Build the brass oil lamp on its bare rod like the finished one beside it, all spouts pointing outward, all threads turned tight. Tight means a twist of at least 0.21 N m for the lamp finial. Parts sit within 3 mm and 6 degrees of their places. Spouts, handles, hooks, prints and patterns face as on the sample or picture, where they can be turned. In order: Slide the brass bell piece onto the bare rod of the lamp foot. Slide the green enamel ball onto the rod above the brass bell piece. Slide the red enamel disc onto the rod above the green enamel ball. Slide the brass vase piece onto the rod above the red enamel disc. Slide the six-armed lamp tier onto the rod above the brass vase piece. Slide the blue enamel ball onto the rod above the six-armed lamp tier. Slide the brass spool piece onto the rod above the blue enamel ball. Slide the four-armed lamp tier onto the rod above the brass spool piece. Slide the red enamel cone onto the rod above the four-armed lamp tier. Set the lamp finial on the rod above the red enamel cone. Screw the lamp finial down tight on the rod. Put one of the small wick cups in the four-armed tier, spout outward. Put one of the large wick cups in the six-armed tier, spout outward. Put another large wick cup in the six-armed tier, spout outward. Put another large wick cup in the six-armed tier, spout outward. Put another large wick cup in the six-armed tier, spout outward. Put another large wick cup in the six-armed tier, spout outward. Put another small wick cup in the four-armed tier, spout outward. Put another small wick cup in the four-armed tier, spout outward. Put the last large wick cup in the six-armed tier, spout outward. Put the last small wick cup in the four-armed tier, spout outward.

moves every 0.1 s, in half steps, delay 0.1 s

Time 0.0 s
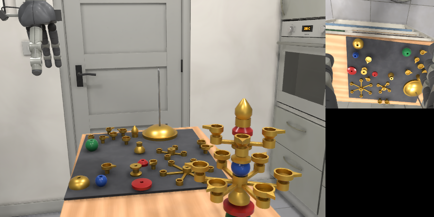C514 R412523474500600500481500598152t500408676i530590678m500590678r470590678e320426498

hold
Ri500503499r500503499
Ri500513494r500513494
Ri500520490r500520490
Ri500527483r500527483
Ri500521485r500521485
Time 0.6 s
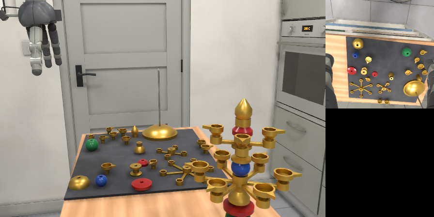C514 R412523474500600500481500598152t500408676i530606671m500590678r470606671e320426498

Ri500514489r500514489
Ri500507494r500507494
hold
hold
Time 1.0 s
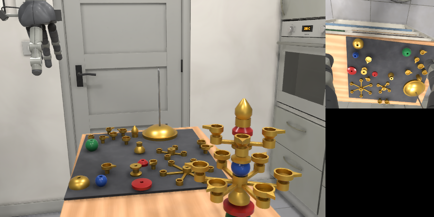C514 R412523474500600500481500598152t500407676i530624657m500590678r470624657e320426498

B504500498
B514500495
B528500489
B541499484
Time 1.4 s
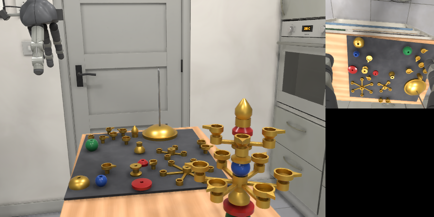C514 R415523474500600500482500598152t500407676i530625657m500590678r470625657e323426498

B551499480
B557499479
B559499478
B559499477
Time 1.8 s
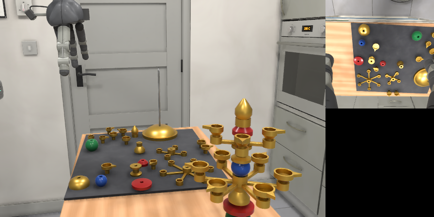C514 R439523468500600500489500599152t500407676i530625657m500590678r470625657e349426499

R499500497 B555499479
B548499481
R497498501 B537499486
B524500491
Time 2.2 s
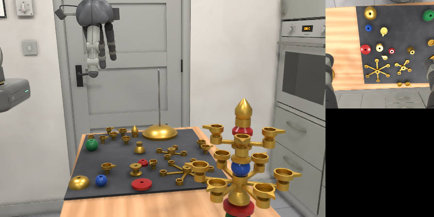C514 R458523462500600500495500600152t500407676i530625657m500590678r470625657e370426499

B510500497
R496498501
hold
hold
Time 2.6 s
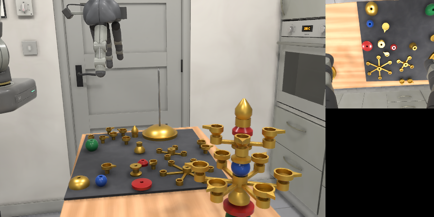C514 R459523462500600500495500600152t500407676i530625657m500590678r470625657e372426499

hold
hold
hold
R498508499500510494500t500507500m500493500
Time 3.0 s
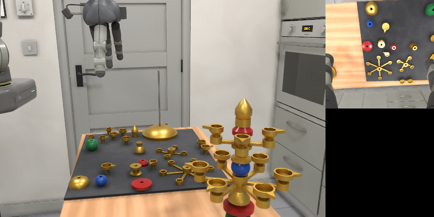C514 R460523462500600500495500600152t500407676i530625657m500590678r470625657e372426499

R497522497501522485500t500512500m500488500
R490544492499534478500t500511500m500489500
R487566489496546475500t500509499m500490499
R489574490493554472500t500507499m500489499
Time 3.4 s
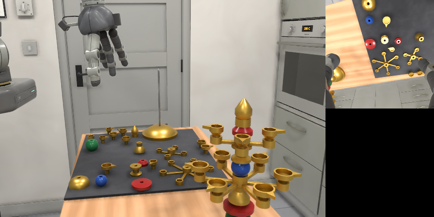C514 R458532460514599497520500598133t500420676i530625657m500576678r470625657e368424501

R491574490491556473500t500507500m500489500
R490564492489550477500t500507500m500495500
R492554493490542481500t500507500m500495500
R494550493488536485500t500508500m500496500e512502513
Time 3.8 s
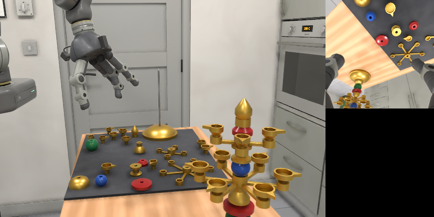C514 R457547458526595482556500583115t500428676i530625657m500566678r470625657e366423504

R496544494490530488500t500498500m500496500e520502514
R496540499490526488500t500506501i500495504m500484501r500495504e522504515
R497536497491522490500t500503499i500501500m500499500r500501500e524504515
R497532497490520492500t500504499i500501499r500501499
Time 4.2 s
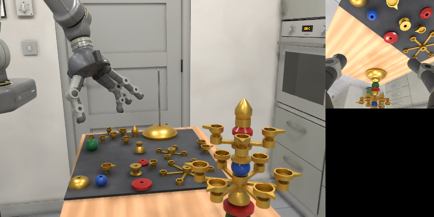C514 R456555457529591472570500571102t500432677i530622659m500557679r470622659e369424506

R497530497490520492500t500502499
R498524499490520492500
R498514499492518493500
R500506500m500501500
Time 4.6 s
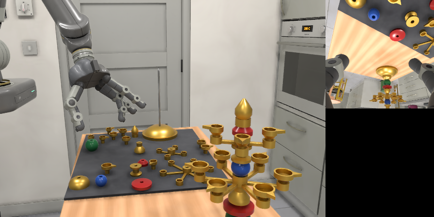C514 R456561456529587460581500559104t500435676i530624657m500562678r470624657e377426511

hold
hold
hold
R500504500500514500500t500507500m500493500
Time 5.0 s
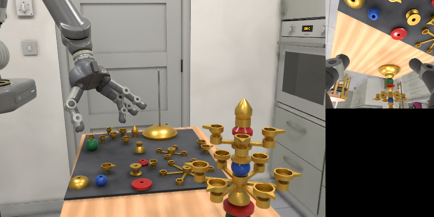C514 R456561456529587460581500558104t500435676i530624657m500563678r470624657e377426512

R496512501500528500500t500512500m500488500
R489532500501544503500m500488500
R482552498501558503500t500508500m500488497
R476562496502564501500t500505500m500488491
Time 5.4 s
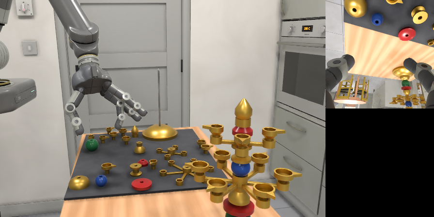C514 R454566456517587454594500535083t500445676i530625657m500551678r470625657e383428514

R474566495502566501500t500505500m500487486
R472564494502566501500t500509493m500495493
R475562493503566499500t500512487m500496492
R477558494503566499500t500511485
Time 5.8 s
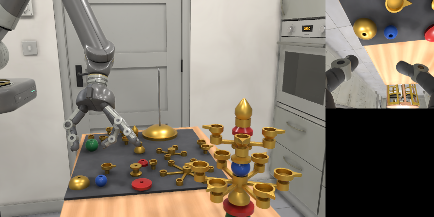C514 R447582454490588453597500478058t500456670i530625657m500537665r470625657e406440517

R476556496503566499500t500508497i500498502m500493497r500498502
R477556494503564499500t500498501i500501500m500500499r500501500
R478556490503560499500t500500498
R483546487503544499500t500501496m500501500
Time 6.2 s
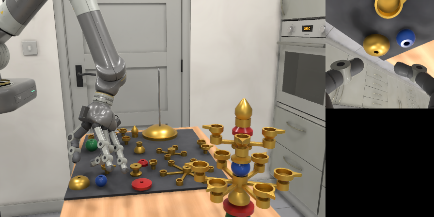C514 R441595453469588465575500434050t500461664i530625657m500534662r470625657e419452512

R489532490503526499500t500505500i500495504m500491497r500495504
R493514495503512499500t500498502i500499500m500501500r500499500
Rt500500499m500501500
R500500500t500499497i500503498m500505501r500503498
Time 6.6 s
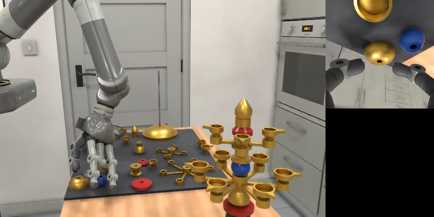C514 R439599452465589470566500425047t500463662i530623658m500533661r470623658e422455508

hold
R498502499
R492510493
R488518487
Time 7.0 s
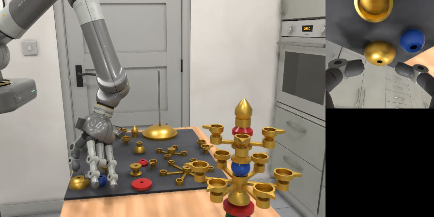C514 R439599452466589470566500425049t500463660i530625656m500535661r470625656e422455508

R490520488
R492520493
R497518497
R498514499
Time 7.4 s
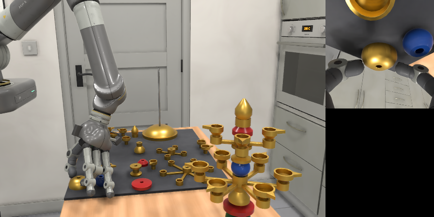C514 R437604449465589470566501425049t500463660i530625657m500535661r470625657e424459506

R500508500
R500502500
Rt500500499
Rt500505498i500498501m500491498r500498501
Rt500511496i500495504m500483494r500495504
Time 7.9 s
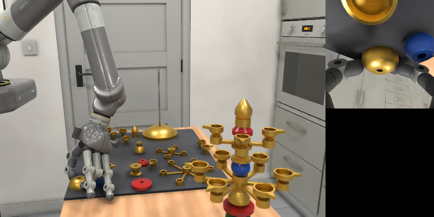C514 R437605449466589470566500425050t500463659i530625657m500535661r470625657e425459506

Rt500515494i500492507m500476490r500492507
Ri500493506r500493506
Ri500493505r500494504
Ri500492506r500495504
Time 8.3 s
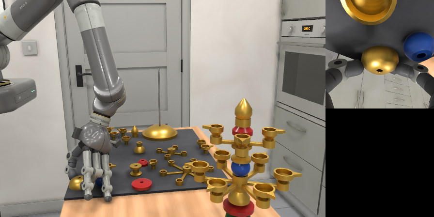C514 R437605449466589470566500425048t500463659i530617664m500534661r470614666e425459507

Rr500495503
R500498500i500492506r500494504
hold
Rm500477490r500495503
